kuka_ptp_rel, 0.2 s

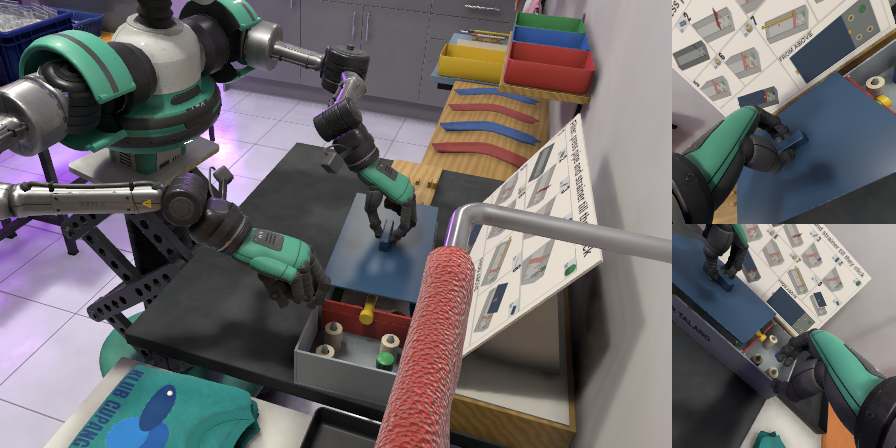R joints 75 85 -69 118 76 -41 15, 521 -291 133, 18 8 -98, 91 37 20, 28, tips 15 25 125, 23 68 125, 6 68 125, -10 40 66, -21 39 60. L joints 91 11 -82 85 45 -91 81, 572 -52 118, 0 0 -100, -98 -18 0, 10, tips 16 -35 124, 23 -60 125, 6 -60 125, -10 -43 56, -22 -42 51. Torso joints 225. Base. Camera 800 -797 664, -33 75 -57, 90 43 4

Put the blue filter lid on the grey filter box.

R: PTP_REL {A1 -0.01, A2 -0.02, A3 -0.01, A4 -0.05, A5 0.03, A6 0.01, A7 -0.04}
L: PTP_REL {A1 -0.22, A2 -1.67, A3 -0.18, A4 -1.98, A5 -0.40, A6 0.43, A7 -0.07}
L: GRIP(0.0)
L: SET_thumb({thumb_x -0.9, thumb_y 2.5, thumb_z 1.5})
L: SET_index({index_x 0.4, index_y -1.2, index_z 0.3})
L: SET_middle({middle_x 0.3, middle_y -1.0, middle_z 0.3})
